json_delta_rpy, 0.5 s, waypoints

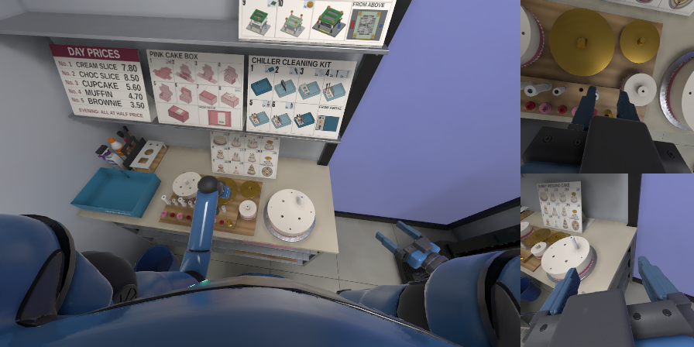R 332 -464 291, 81 42 -40, 46 -89 0, 94. L 492 203 191, 34 -4 -94, -11 -99 1, 36. Base. Camera 102 5 940, 58 4 -82, 7 -100 0

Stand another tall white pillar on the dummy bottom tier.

{"right": {"position": {"x": 0.1, "y": 0.1, "z": 0.0}}, "left": {"position": {"x": -10.9, "y": 138.8, "z": -14.9}, "rotation": {"roll": 0.3, "pitch": 0.0, "yaw": 11.1}}, "base": {"forward": 0.2, "left": 0.0, "turn_left": 0.0}}
